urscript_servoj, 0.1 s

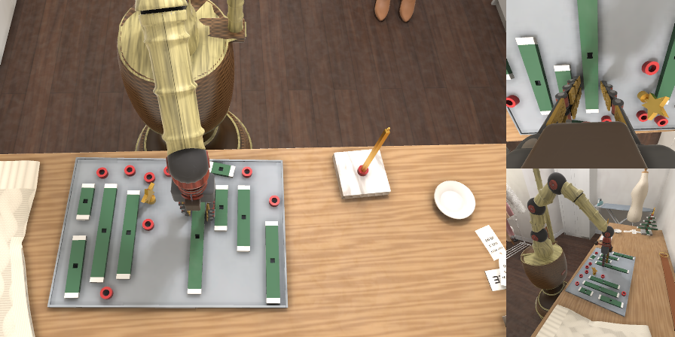R joints -9 12 30 93 0 44 11, 574 88 38, -1 0 -100, -3 -100 0, 43. Torso joints 147. Base. Camera 954 174 1080, -43 5 -90, 3 100 4
servoj([-0.1610, 0.2131, 0.5249, 1.6286, -0.0039, 0.7758, 0.1952])
rq_move(172)
set_torso([0.147])
set_base([0.000, 0.000, 0.0000])

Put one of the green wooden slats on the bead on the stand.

servoj([-0.1596, 0.2193, 0.5320, 1.6293, -0.0034, 0.7590, 0.1933])
set_base([0.000, 0.000, 0.0003])
